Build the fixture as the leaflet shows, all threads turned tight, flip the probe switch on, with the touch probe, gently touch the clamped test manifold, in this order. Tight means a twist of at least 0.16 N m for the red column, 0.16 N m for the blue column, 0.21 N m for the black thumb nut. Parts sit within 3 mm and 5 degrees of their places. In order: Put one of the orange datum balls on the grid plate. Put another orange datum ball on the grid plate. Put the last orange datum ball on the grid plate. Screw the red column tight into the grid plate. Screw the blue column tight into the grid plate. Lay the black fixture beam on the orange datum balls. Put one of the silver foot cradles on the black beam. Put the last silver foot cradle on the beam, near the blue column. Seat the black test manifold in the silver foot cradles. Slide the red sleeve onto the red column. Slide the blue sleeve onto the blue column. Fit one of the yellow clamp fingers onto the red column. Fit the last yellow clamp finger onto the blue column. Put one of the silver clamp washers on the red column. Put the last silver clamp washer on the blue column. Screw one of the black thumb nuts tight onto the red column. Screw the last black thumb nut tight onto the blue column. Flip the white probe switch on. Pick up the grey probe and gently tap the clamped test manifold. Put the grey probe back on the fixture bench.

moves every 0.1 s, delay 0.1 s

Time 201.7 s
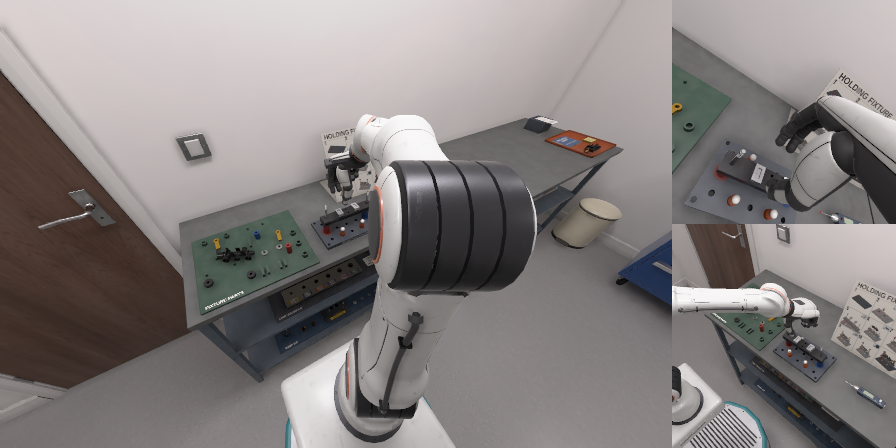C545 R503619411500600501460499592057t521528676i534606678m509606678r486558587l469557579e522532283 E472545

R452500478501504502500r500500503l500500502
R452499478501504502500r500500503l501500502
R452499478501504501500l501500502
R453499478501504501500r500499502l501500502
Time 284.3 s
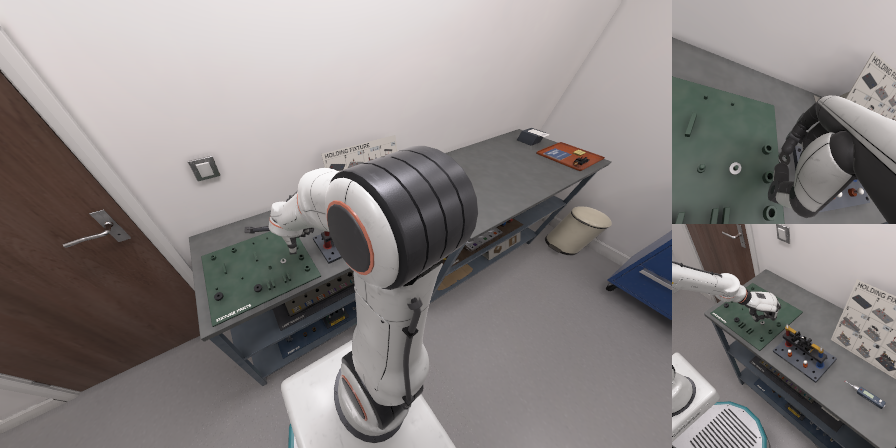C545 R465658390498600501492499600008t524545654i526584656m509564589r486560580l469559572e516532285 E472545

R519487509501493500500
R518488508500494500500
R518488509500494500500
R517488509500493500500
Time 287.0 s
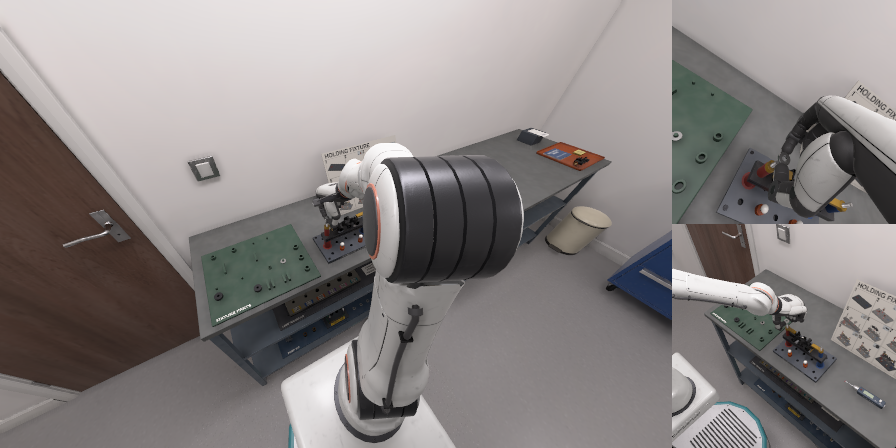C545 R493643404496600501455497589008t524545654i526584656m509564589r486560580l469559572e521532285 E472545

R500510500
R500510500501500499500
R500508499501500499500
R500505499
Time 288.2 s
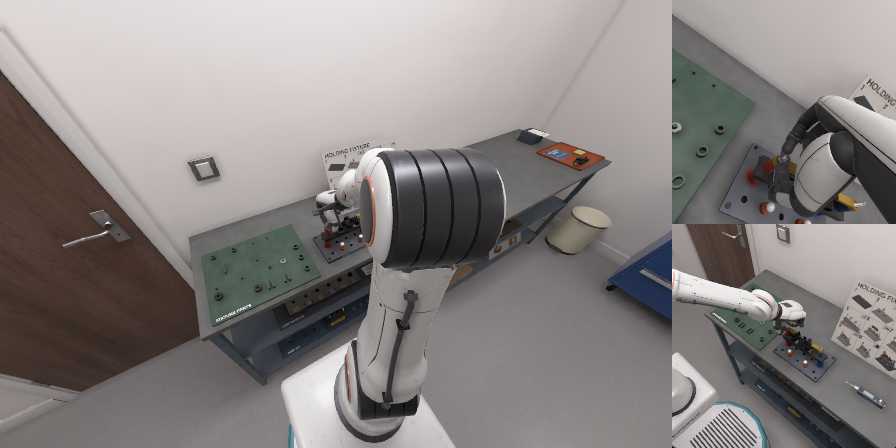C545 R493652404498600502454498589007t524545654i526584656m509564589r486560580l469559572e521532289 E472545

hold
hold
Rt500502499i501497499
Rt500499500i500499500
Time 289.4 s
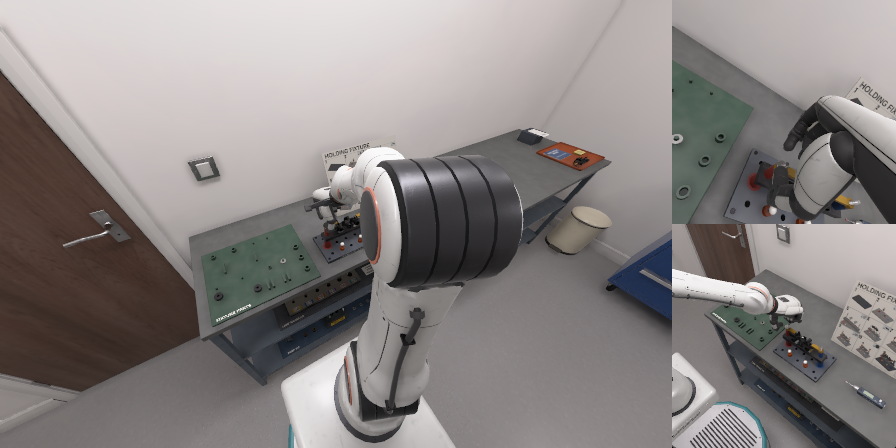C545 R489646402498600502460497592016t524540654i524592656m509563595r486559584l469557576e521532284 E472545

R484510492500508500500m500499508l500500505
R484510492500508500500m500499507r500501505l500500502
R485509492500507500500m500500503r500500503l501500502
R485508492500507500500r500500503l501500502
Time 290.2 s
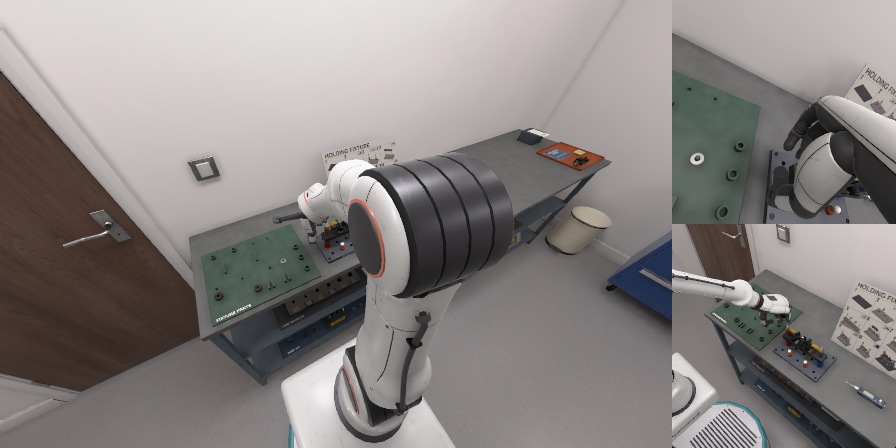C545 R476654396499600502481498598016t524540654i524593657m509561605r486557594l470556584e519532284 E472545

R484510491500508500500
R483511491500508500500
R483511491500508500500
R478514489500511500500
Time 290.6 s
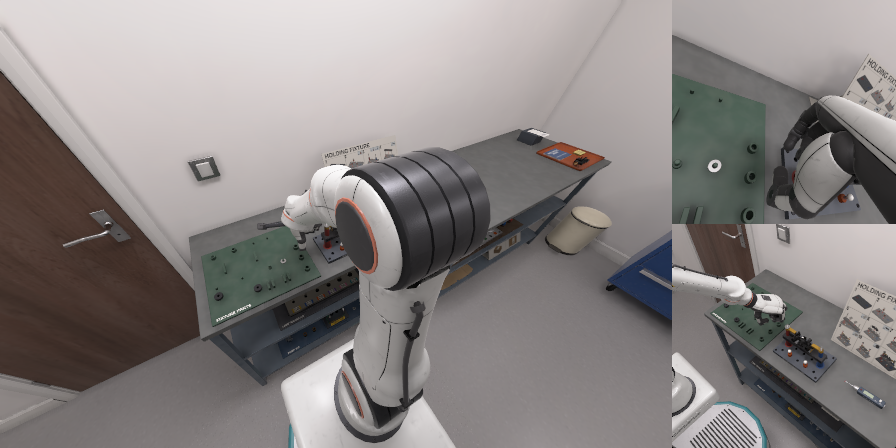C545 R468660392500600502494498600016t524540654i524593657m509561606r486557594l469555584e515532287 E472545

R471518486500514500500
R467521484500516500500
R467520484501516500500
R474520486500512500500
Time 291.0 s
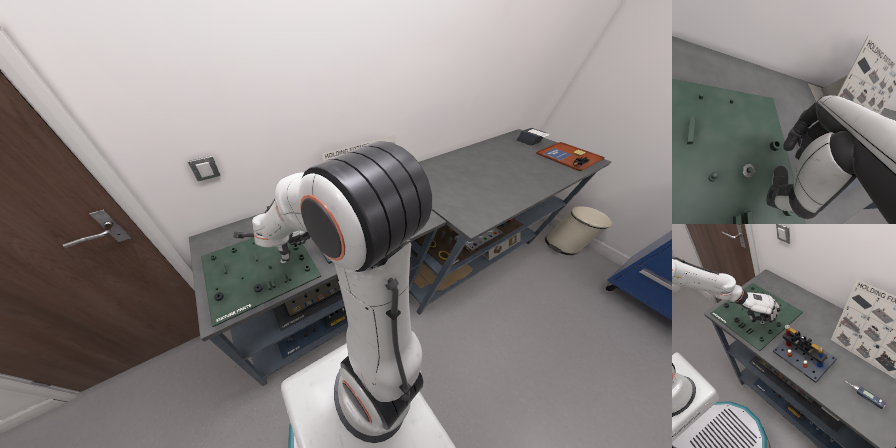C545 R456667386500600503515497599016t524540654i524593657m509561606r486557594l469555584e508534292 E472545

R484520491500508500500
R494514496
hold
hold
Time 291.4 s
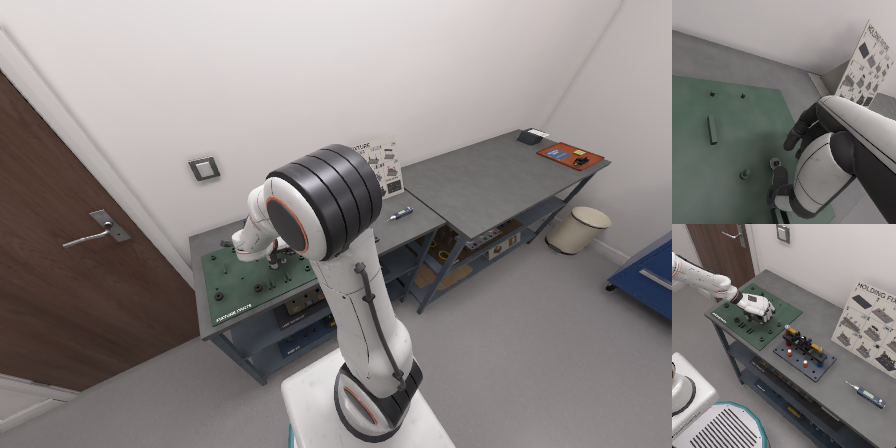C545 R450674383501600503525497597016t524540654i524593657m509561606r486557594l469555584e498537297 E472545

hold
hold
hold
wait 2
R502508500
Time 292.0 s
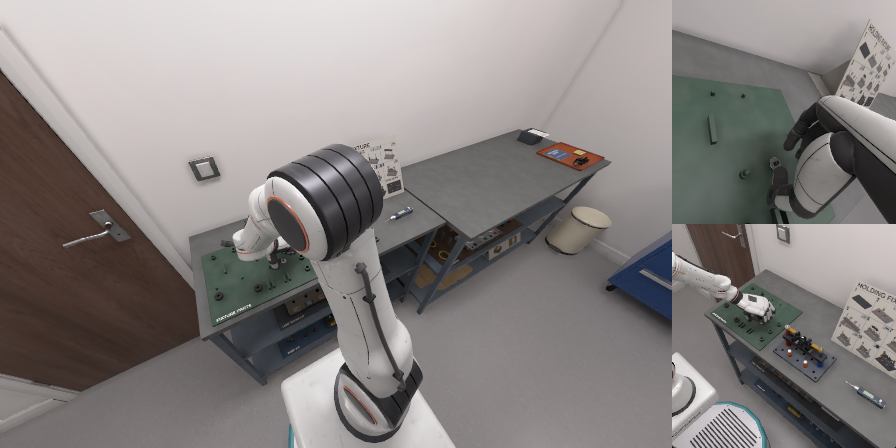C545 R450674383500600503525497597016t524540654i524593657m509561606r486557594l469555584e499537297 E472545

R502516500499501500500
R502520500
R501517500
R501510499
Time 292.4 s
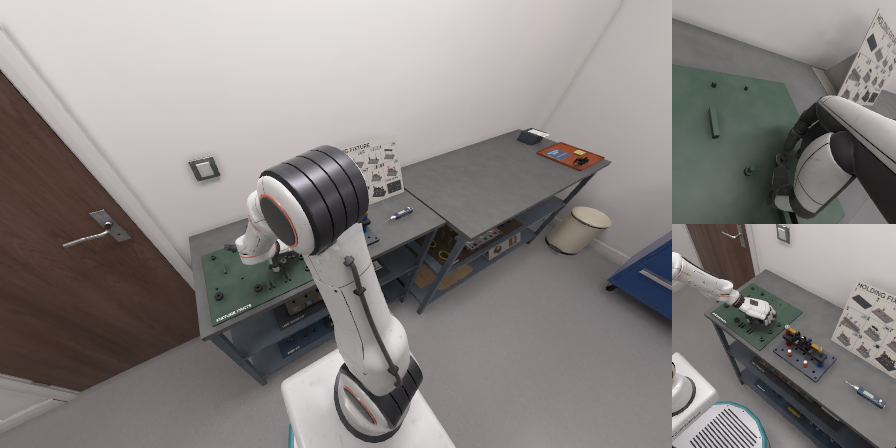C545 R450682383501600502526498597016t524540654i524593657m509561606r486557594l469555584e495540302 E472545

hold
hold
Rt500503500i500498500
Rt500505500i500496500
hold
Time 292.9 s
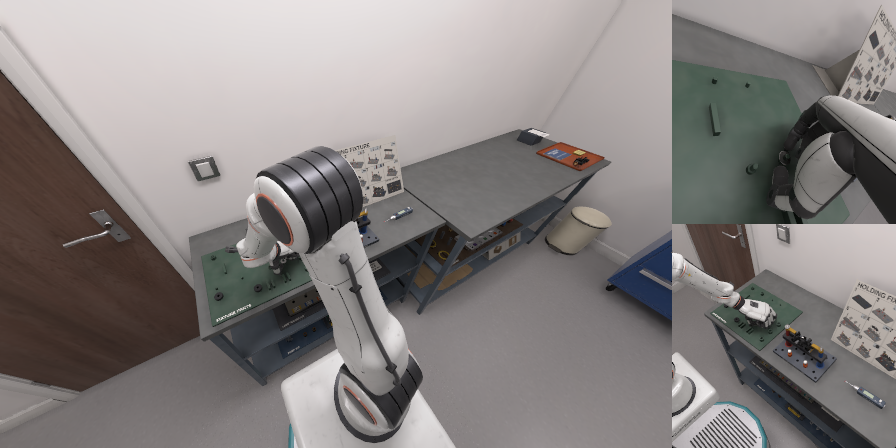C545 R450683383500600502526498597014t524542654i524593656m509561606r486557594l469555584e494540302 E472545

Rt500503500i500496500
Ri500496500
Rt500501500i500496500
Rt500502500i500496500
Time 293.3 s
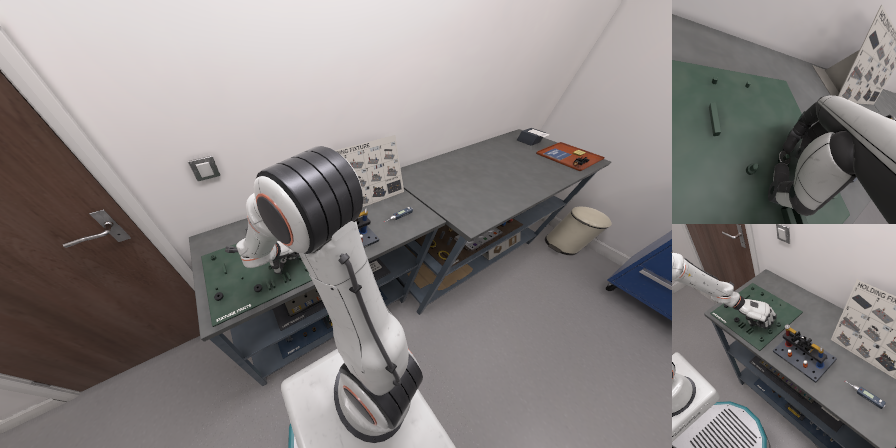C545 R450683383500600502526498597008t524546654i525588656m509561606r486557594l469555584e494540302 E472545

Rt500503500i500496500
Rt500498500i500496500
Rt500500499i500499500
Rt500502499i500498499m500500498r500500498l501500499
Rt501506498i501496498m500499495r500500496l501501496
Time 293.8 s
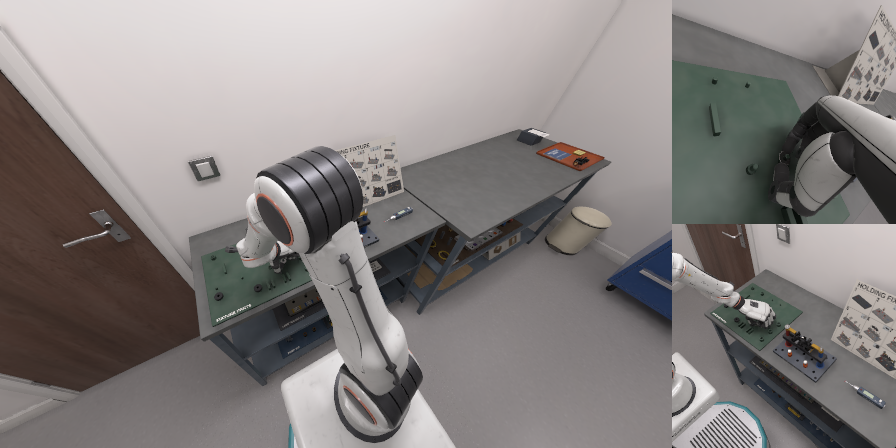C545 R450683383500600502526498597008t524545654i525586656m509561606r486557594l469555584e494540302 E472545

Rr500500496
Rm500500495r500500496l501501496
Rm500500495r500500496l501501497
Rr500500496l501501497
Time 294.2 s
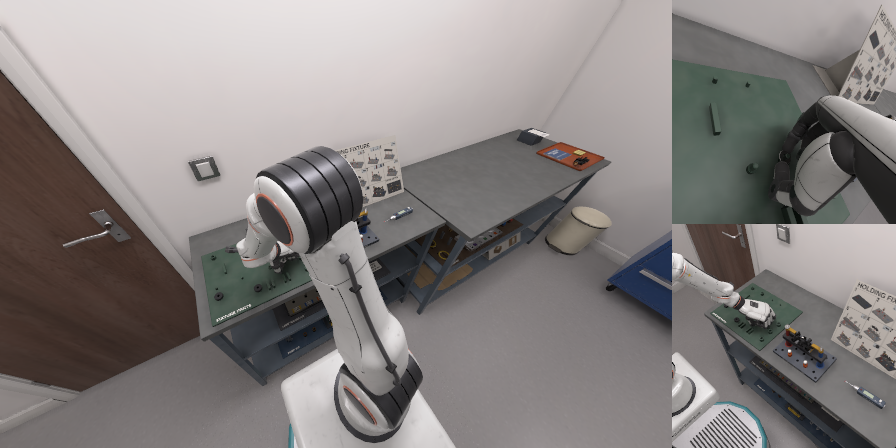C545 R450683383500600502526498597005t525547654i525586656m509561599r486557589l470557580e494540302 E472545

Ri500495499m500500496r500501496l500501497
Rt500504499m500500496r500501496l500501497
R501498500
R501497500m500501496r499501496l500501497
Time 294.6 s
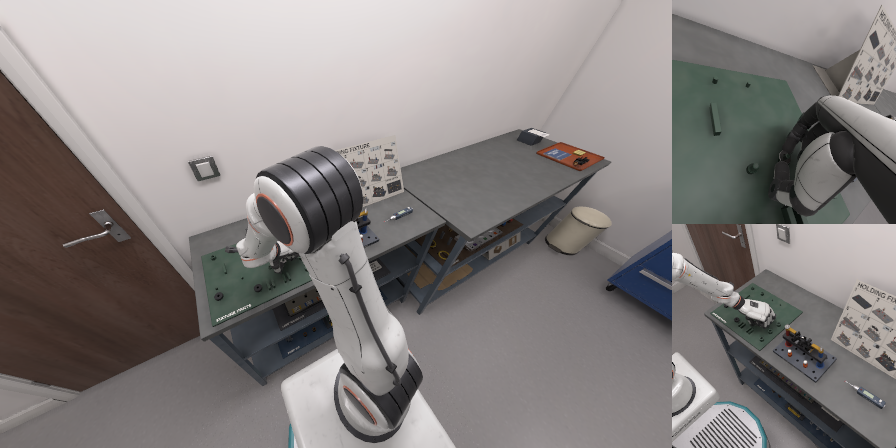C545 R450683383500600502526498597005t525547654i525586656m509561594r486558584l470558576e494540302 E472545

R501495500
R501494500
R501493499m500502498r500502498l500501498
R501491499
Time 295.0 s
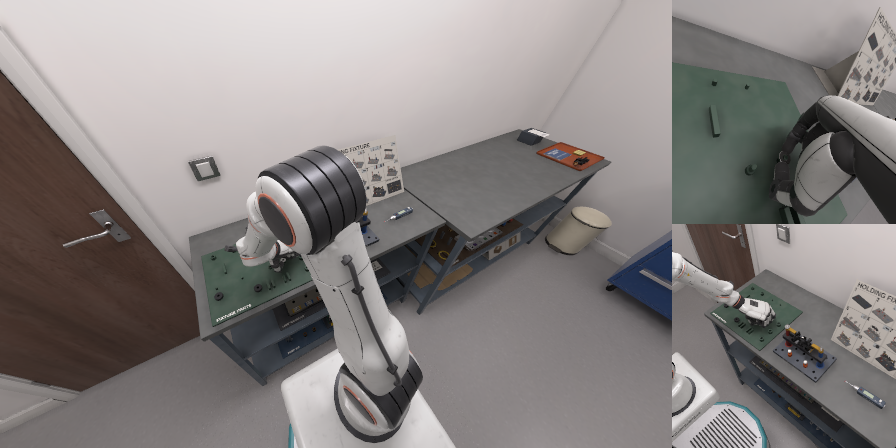C545 R450681383500600502525498597006t524547654i525586657m509562591r486558581l469559573e495539301 E472545

R501482500
R501472500
R501463500
R501458500
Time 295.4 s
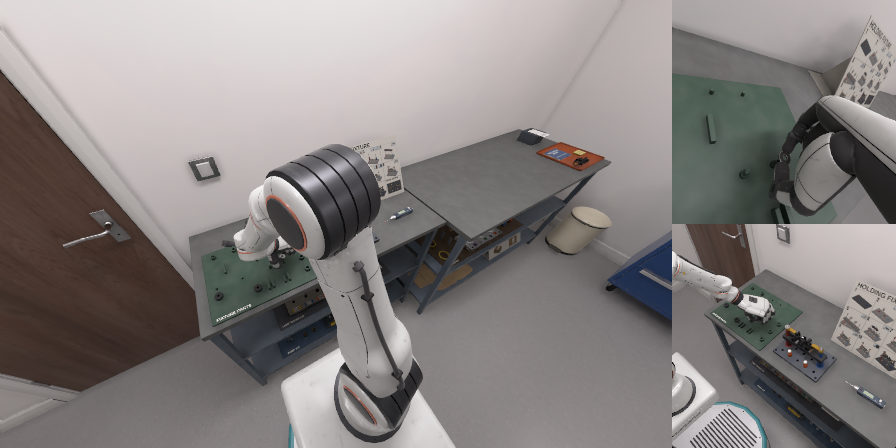C545 R450672383500600502526498597006t524547654i525586657m509564589r486560580l469560572e501536295 E472545

R502456501500499500500
R505456503
R514459507500497500500
R525465513499495500500
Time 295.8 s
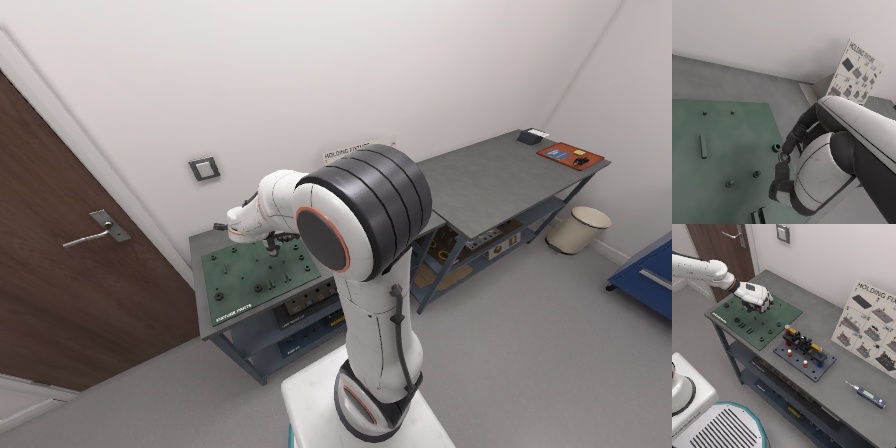C545 R451655383500600503525497597006t524547654i525586657m509564589r486560580l469560572e509533288 E472545

R536476518499493500500
R543487522500491500500
R547495523500491500500
R547497524501491500500
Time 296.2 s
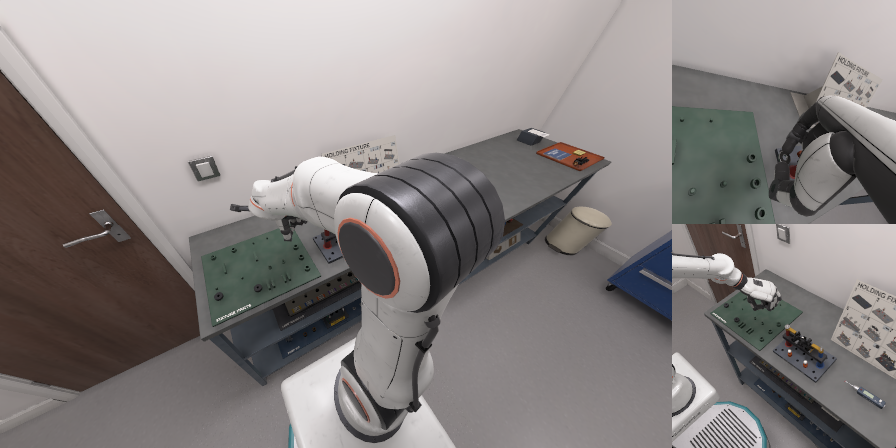C545 R465644391500600502514498599006t524547654i525586657m509564589r486560580l469560572e518532281 E472545

R546497523501491500500
R544498521501492500500
R540498520501493500500
R537498518501493500500
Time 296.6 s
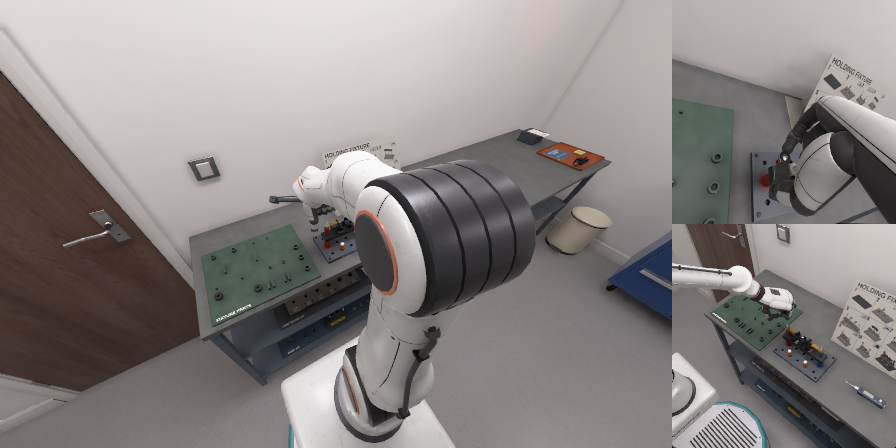C545 R485643401499600501500499600006t524547654i525586657m509564589r486560580l469560572e520531280 E472545

R534498517501493500500
R533497516501494500500
R533498516501494500500
R533498516501494500500
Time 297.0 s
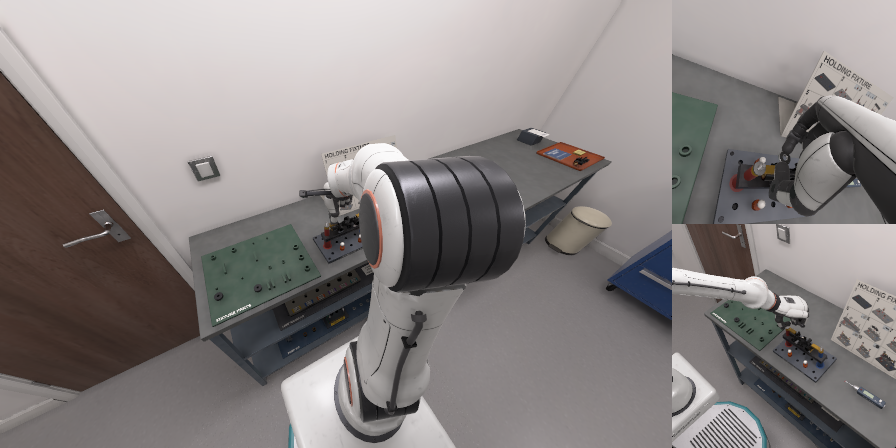C545 R500643409498600501490498599006t524547654i525586657m509564589r486560580l469560572e521532284 E472545

R535498517501493500500
R538498518501493499500
R541498520501492499500
R544498522501491500500
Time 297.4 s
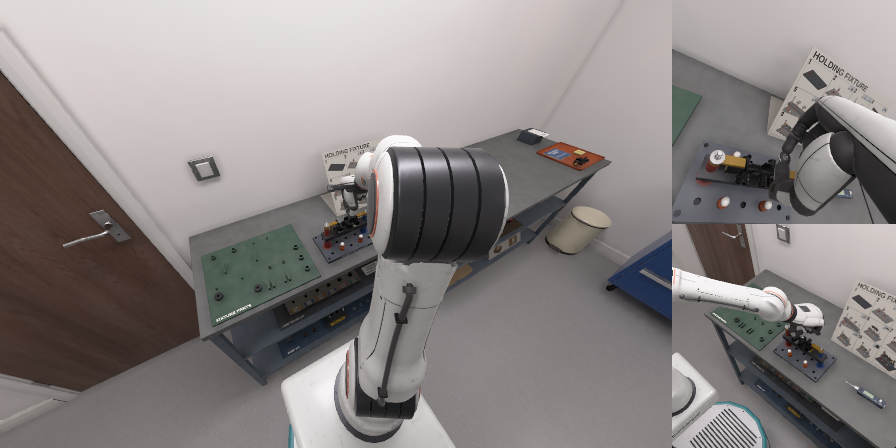C545 R515642417498600502479498598006t524547654i525586657m509564589r486560580l469560572e523533292 E472545

R540502520501492500500
R527509513501495500500
R514510506501498500500
R505505501
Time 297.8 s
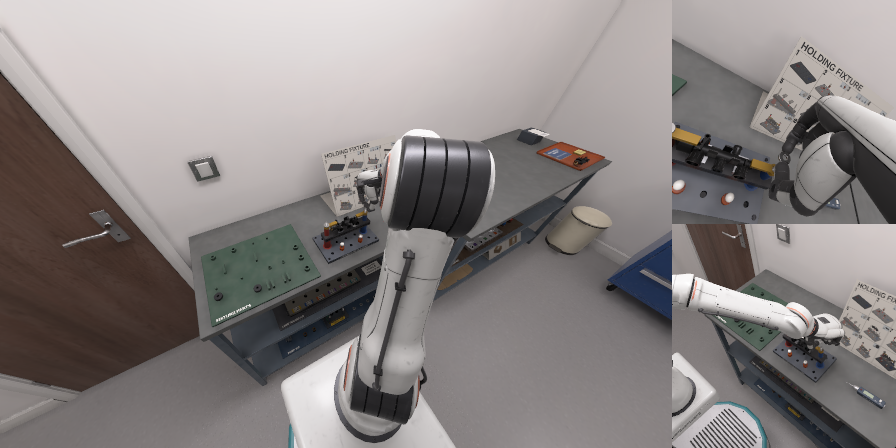C545 R532644425497600502468497595006t524547654i525586657m509564589r486560580l469560572e528536304 E472545

Rt501504499i501495497r499501499
hold
hold
hold
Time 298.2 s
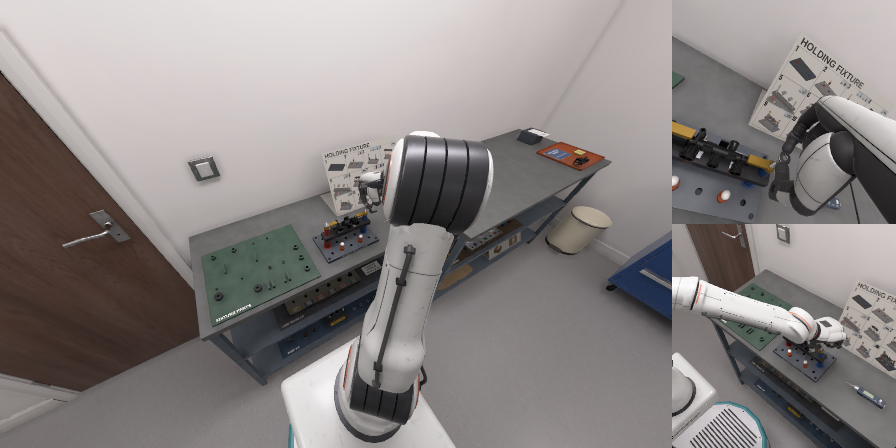C545 R533645425498600503468497595007t525547655i525585656m509564589r485561579l469560572e529536304 E472545

hold
R498499499
hold
hold
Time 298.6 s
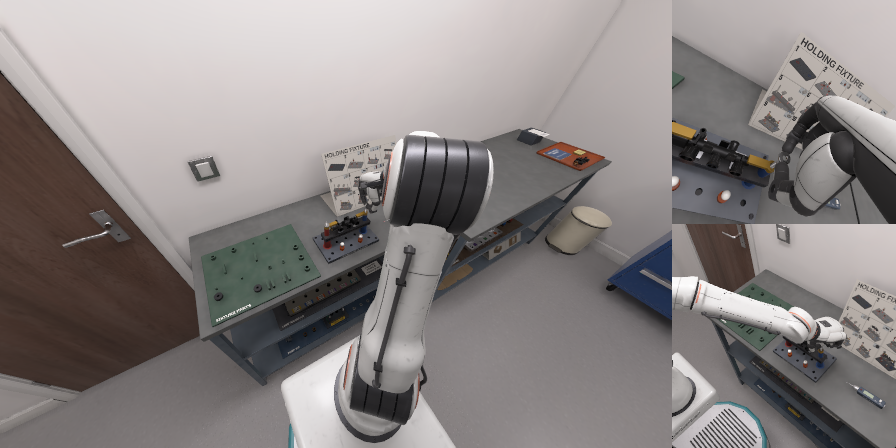C545 R532645425498600503468497595007t525547655i525585656m509564589r485561579l469560572e528536304 E472545

hold
R500505499498499499500
R500510498497499499500
R500510499498500499500
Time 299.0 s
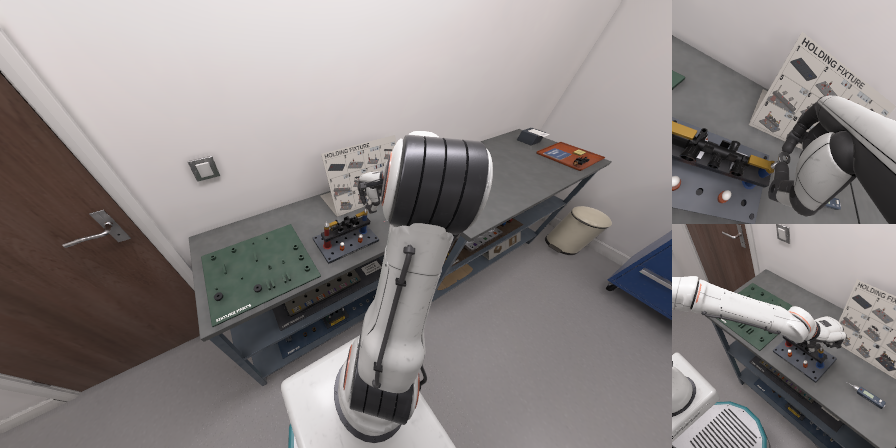C545 R532646425498600502467498594007t525547655i525585656m509564589r485561579l469560572e528537305 E472545

R501507499499500499500
R500505499
R500504499
hold
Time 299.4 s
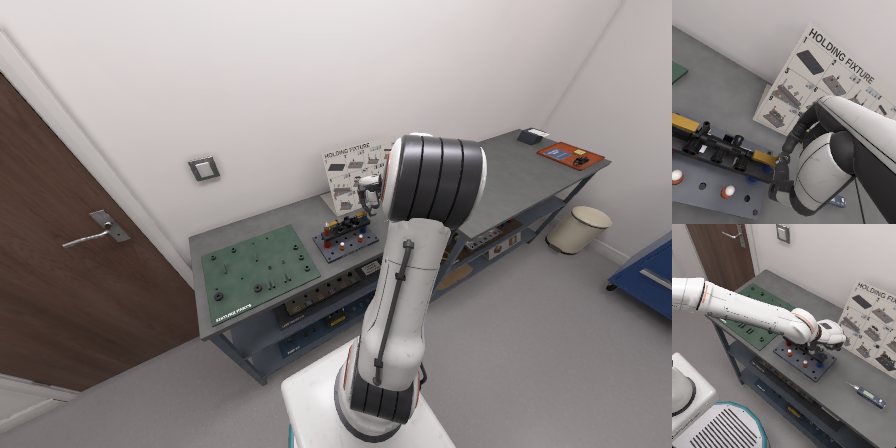C545 R532650425499600499467501594007t525547655i525585656m509564589r485561579l469560572e529538307 E472545

hold
hold
R500496499
R500493499
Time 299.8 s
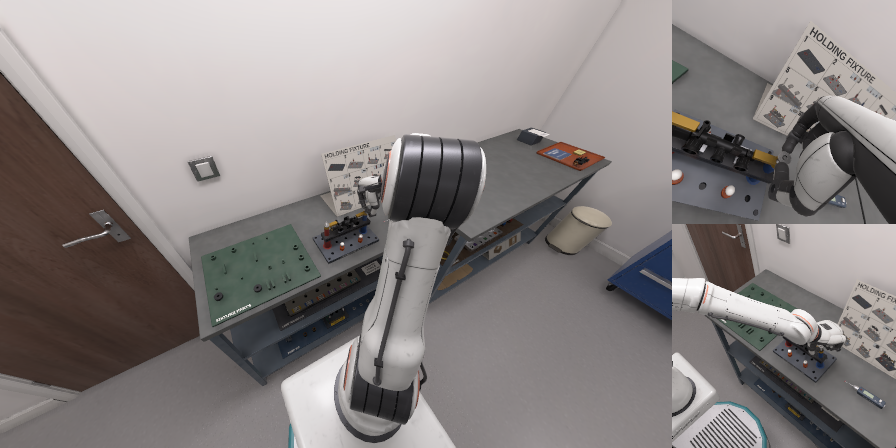C545 R532650425499600499467501594007t525547655i525585656m509564589r485561579l469560572e529538307 E472545

hold
hold
R500499499
hold
R500499499
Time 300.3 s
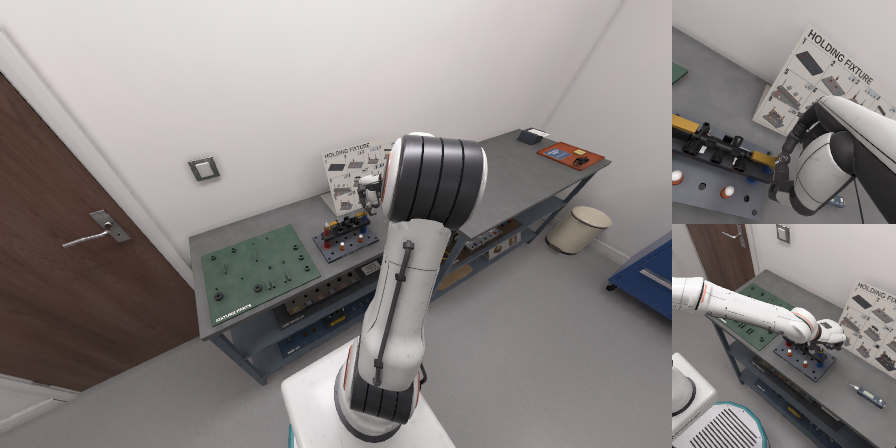C545 R532649425499600499467501594007t525547655i525585656m509564589r485561579l469560572e529537306 E472545

R500501499499500500500
R501503499
R501504500
R500503500
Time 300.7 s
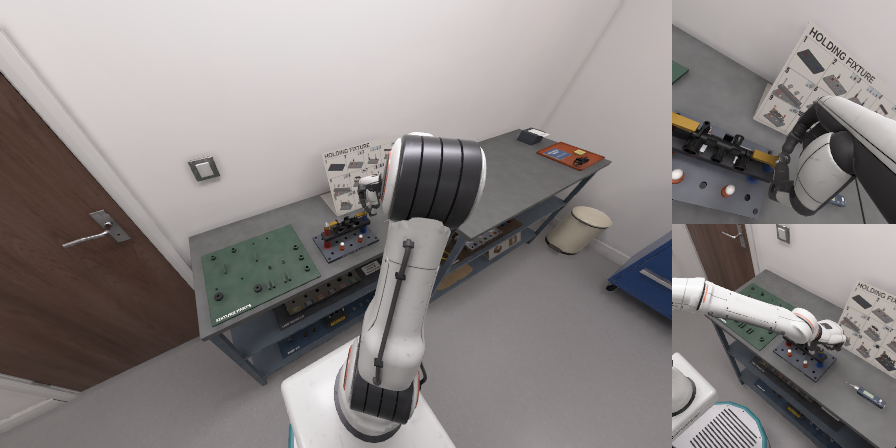C545 R533650425499600498467502594007t525547655i525585656m509564589r485561579l469560572e529538307 E472545

R500501499
hold
hold
hold
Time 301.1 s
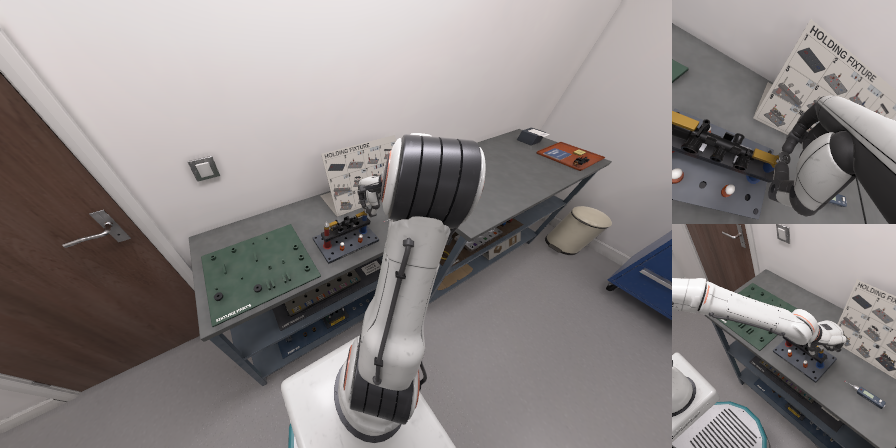C545 R533651425499600498467501594007t525547655i525585656m509564589r485561579l469560572e529538307 E472545

R500504499
R500509499
R500509499
R500506499
Rt501505498i501496499r500501500
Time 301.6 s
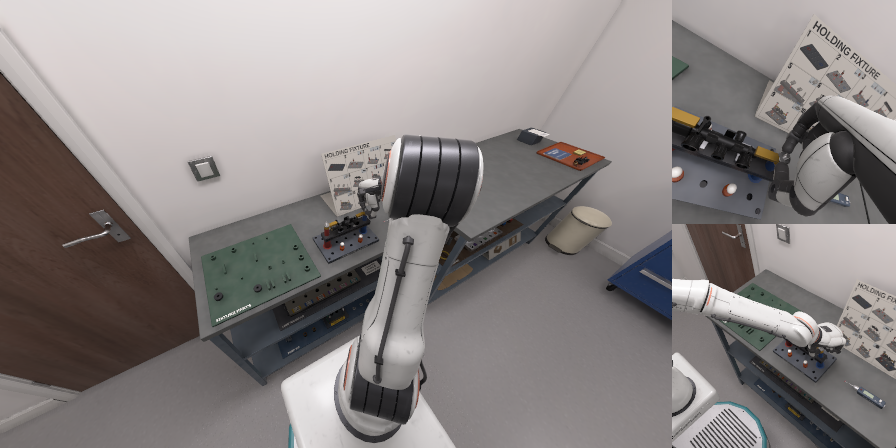C545 R533654425499600498467502594007t525547655i525585656m509564589r485561579l469560572e529538309 E472545

hold
hold
Rt500502499i500498499
Rt500499500i500500499r500499500
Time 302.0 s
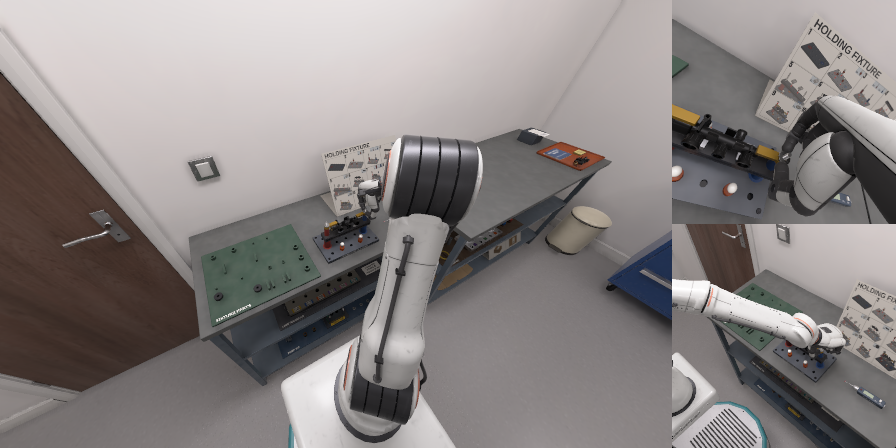C545 R533654425499600498467501594007t525547655i526586656m509564589r486561579l469560572e529539309 E472545

Ri500501499
R499498499t500498500i500501499
R499489499500501500500t500498500i500502500
R500479499t500497500i499503500
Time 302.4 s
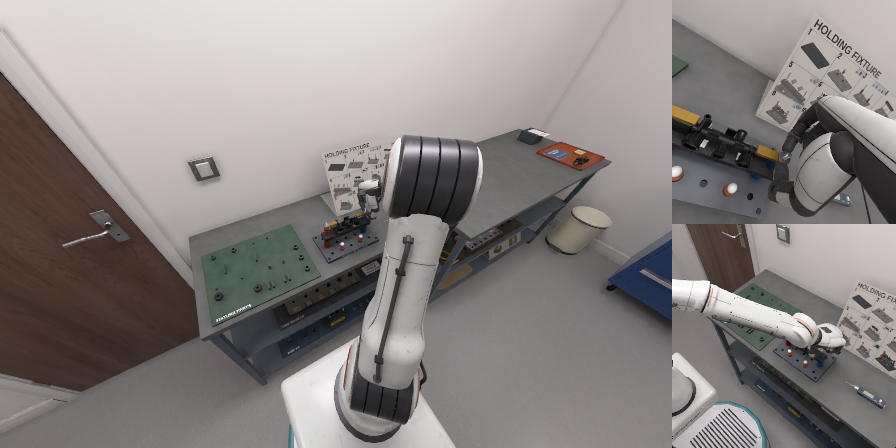C545 R533654425499600498467501594009t525545655i525587656m509564589r486560579l469560572e529538309 E472545

R501473499500500500500t500495500i499505500m500499506r500499505l501498505
R500476499t500496500i499504501m500499508r500498505l500498504
R500485500m500500508r500498510l501497508
Rm500500508l500499504
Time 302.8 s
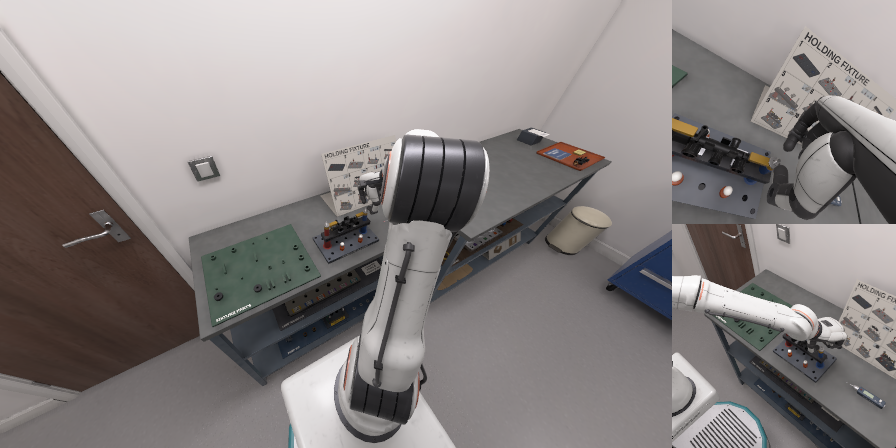C545 R533644425499600498468501595016t525540655i524592656m509563596r486559584l469558576e528537304 E472545

Ri500501500m500499507r500500505
Rm500499506r500500503l500500502
Rr500500503
Rt500497505i500504506m499500507l501500502
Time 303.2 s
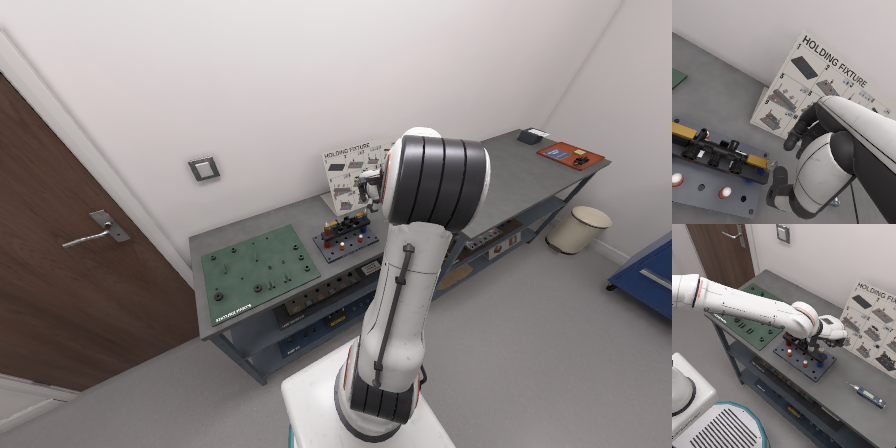C545 R533644425499600498467502595016t525540655i524593657m509562603r486558590l469557580e528537305 E472545

Rt500482517i497523519m498505530l501499502
Rt498461522i504541521m497535560
Rt501455515i506542513m497568565r500499501l500499502
Rt499464504i506528502m499579541l501500502
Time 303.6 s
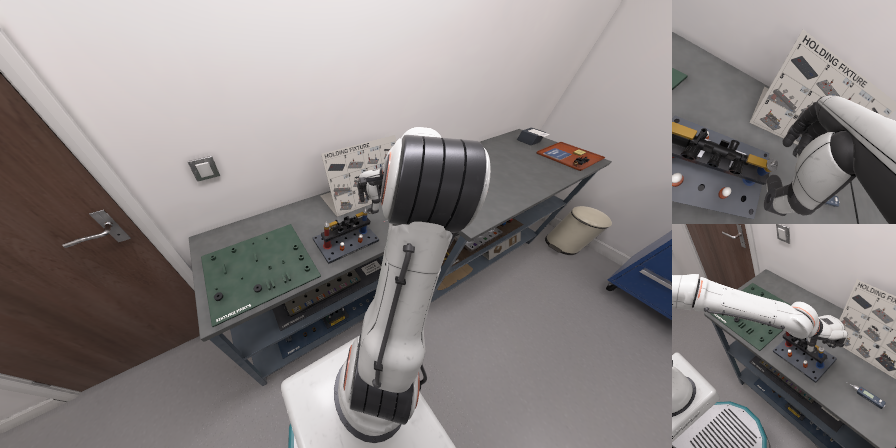C545 R533644425499600498467502595050t524522672i523618676m507567637r486558593l470556583e528537305 E472545

Rt498482498i507510499m503547514
Rt497492498i505507499m503526500
hold
hold
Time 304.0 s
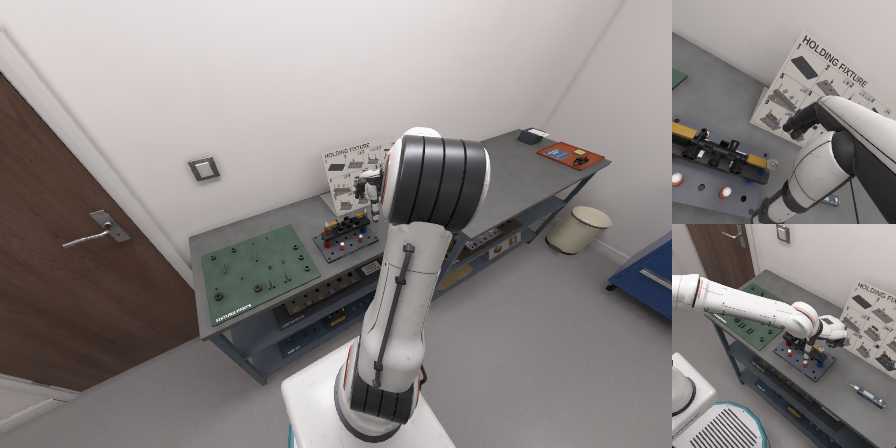C545 R533644425499600498467502595136t522486675i533646677m508645679r486557594l470556584e528537305 E472545

hold
hold
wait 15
R489501491t500508501i500494501m500498499
R477503482500499500500t500513501i500488501m500492499
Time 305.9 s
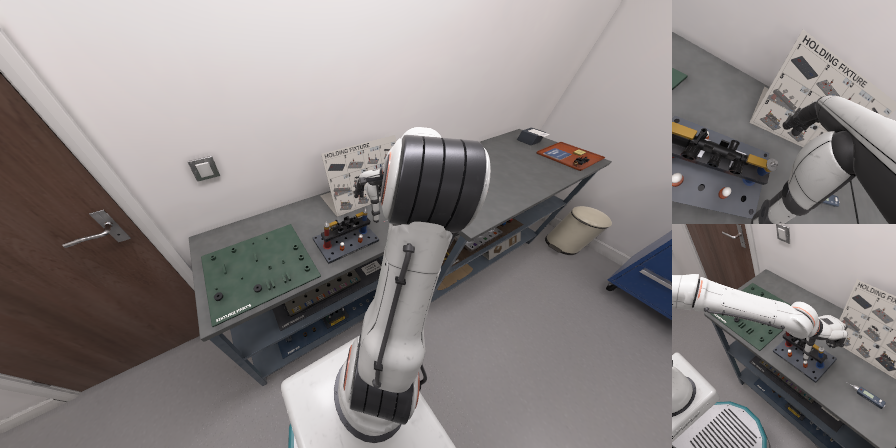C545 R532644425499600498468502595136t521485675i534648677m508649678r486557594l470556584e528537305 E472545

R466504475t500516501i500485501m500488500
R460504471500498500500t500514500i500487500m500487500
R457506468500498500500t500514500i500488500m501487500
R457506468500498500500t500515500i500488500m501488500
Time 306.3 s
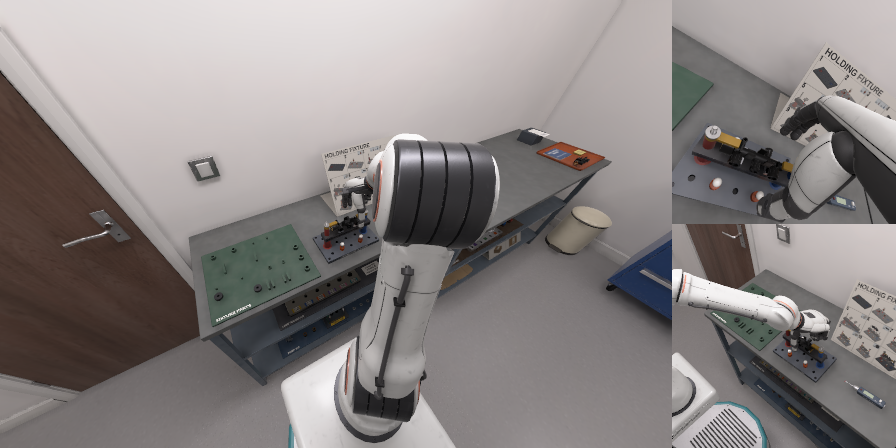C545 R515646412500600499465501594104t522506676i533629678m509634677r486557594l470556584e523533293 E472545

R456506468t500516500i500488500m500488500
R457506469500498500500t500513500i500488500m500488500
R457506469t500510500i500488500m500488500
R457506468500498501500t500508500i500488500m500488500
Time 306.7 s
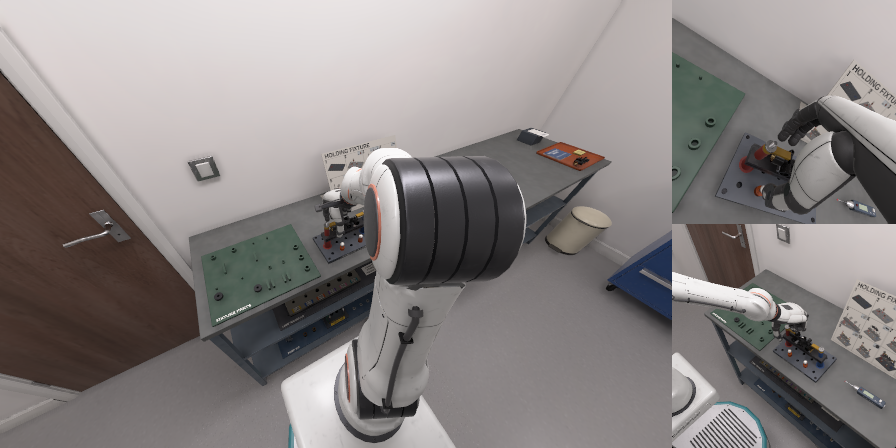C545 R498649400501600499463501593075t522521676i533615678m509620678r486557594l470556584e521532285 E472545

R457506469t500508500i500488500m500488500
R457507469499498501500t500508500i500488500m500488500
R458506469499498501500t500508500i500494500m500488500
R459506470499498501500t500507500i500495500m500489500
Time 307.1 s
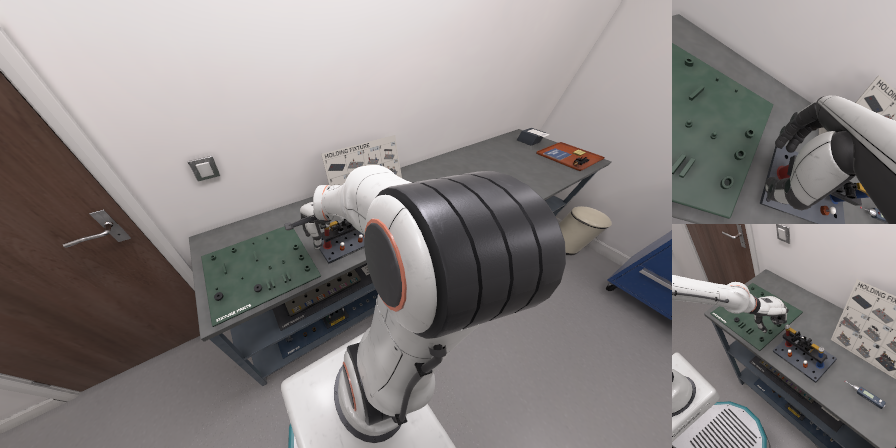C545 R476653385500600500461501592048t522532676i533599678m509603678r486557594l470556584e522531275 E472545

R460505471500498501500t500502500i500497500m500495500
R461505472t500502500m500497500
R461505472499499501500t500502500i500498500
R460506472499498501500t500508498i500496499m500496499r500501497l500500497
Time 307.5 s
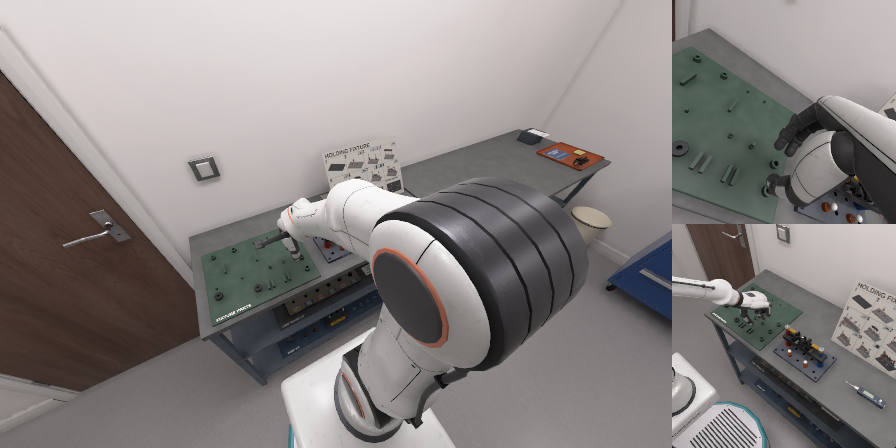C545 R459655373501600500459500591039t522536677i533596678m509597678r486557594l470556584e523531273 E472545

R459507471t500501500i500499500m500499500r500501500l500499500
R458508469499499501500i500501500r500500501l500500501
R458510469499498501500l500500502
R461513472
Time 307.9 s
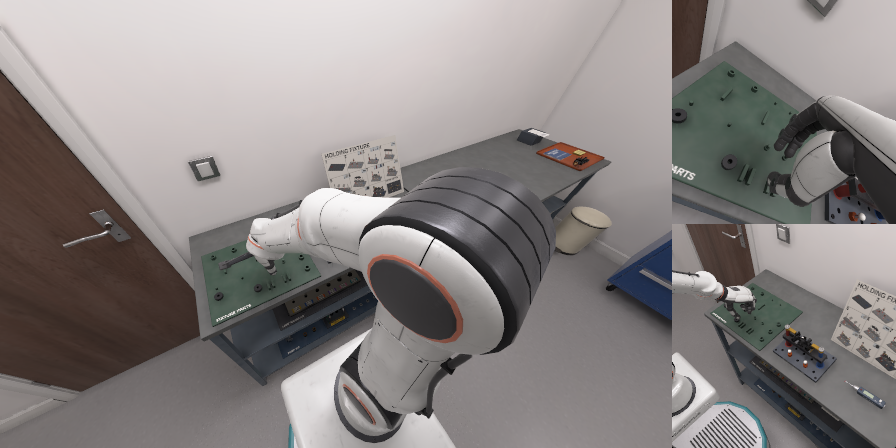C545 R443657361501600500457500590036t521538676i533595678m509595678r486557594l470555584e522531275 E472545

R469518478499499501500m500501500
R483525486499499501500
R495523494
R500512499
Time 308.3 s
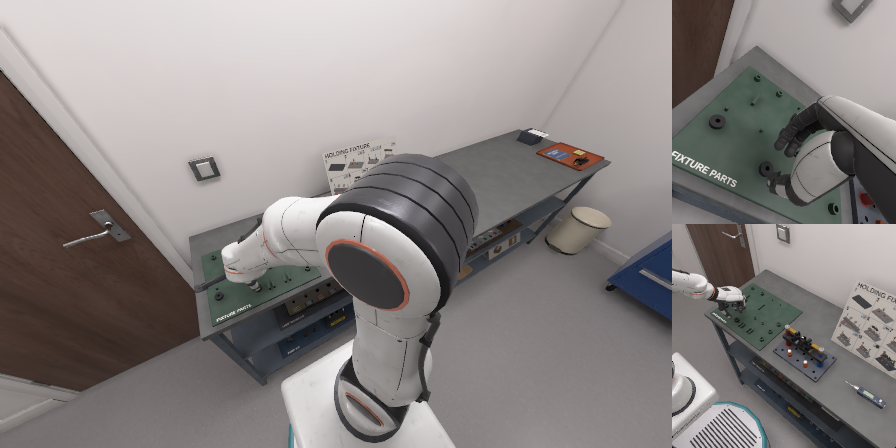C545 R432666353501600500456500590038t521537676i533596678m509596678r486557594l470556585e514532281 E472545

hold
hold
hold
hold
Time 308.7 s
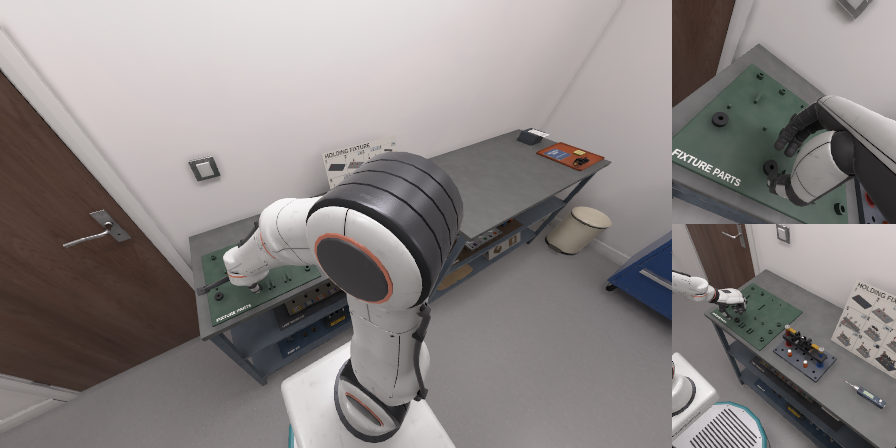C545 R431668353500600500456500590038t521537676i533596678m509596678r486557594l470556585e512532283 E472545

hold
R502499501
hold
R502500501
hold
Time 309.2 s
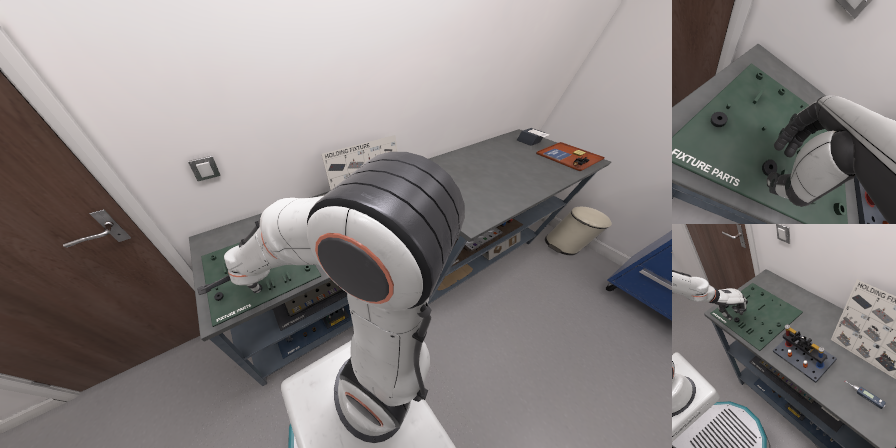C545 R432668353500600500456500590038t521537676i533596678m509596678r486557594l470556585e512532283 E472545

hold
R501508500
R501516500
R501520500
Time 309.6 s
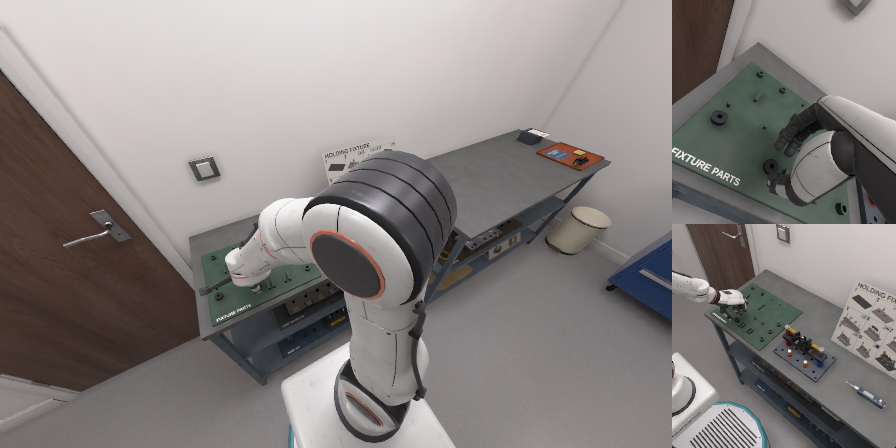C545 R432671354500600500456500590038t521537676i533596678m509596678r486557594l470556585e511532283 E472545

R501517500
R501510499
hold
hold
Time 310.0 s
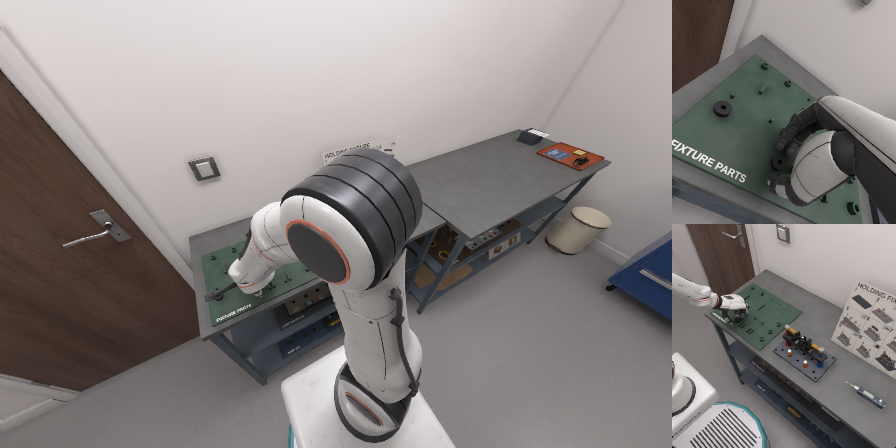C545 R432677354500600500456500590038t521537676i533596678m509596678r486557594l470556585e505534287 E472545

Rt500503500i500498500m500498500
Rt500505500i500496500m500496500
Ri500496500m500496500
Rt500504500i500496500m500496500
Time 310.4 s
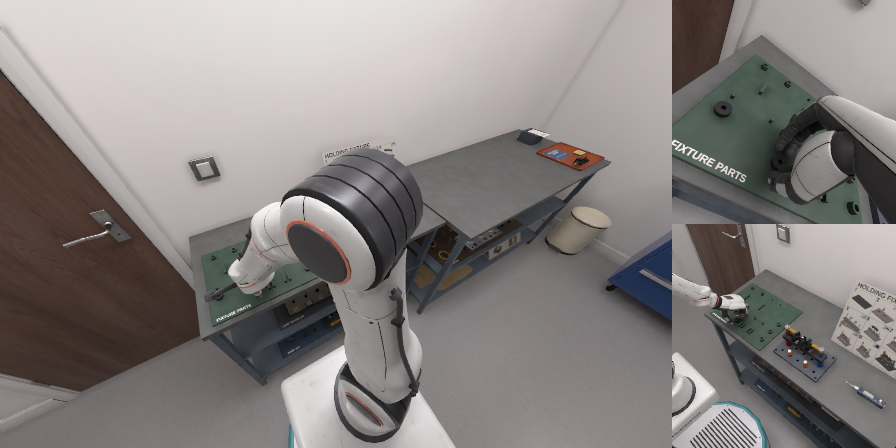C545 R432677353500600500456500590030t522541676i533593678m509593678r486557594l470556585e505534287 E472545

Rt500504500i500496500m500496500
Ri500496500m500496500
Rt500504500i500495500m500496500
Rt499500500i500495500m500496500
